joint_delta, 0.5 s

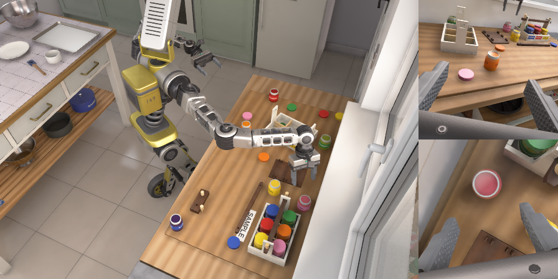R joints 73 97 -71 62 -105 88 73, 241 -755 155, -9 -27 -96, -95 31 0, 72. L joints 73 60 -91 128 -26 19 -83, 336 7 203, 3 -98 -17, -100 -4 0, 90. Torso joints 416. Base. Camera -510 -1259 1328, 36 57 -74, 82 -57 -4

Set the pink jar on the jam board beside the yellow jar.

R488491487468505476506494 L501499499500500500501500 B500500500
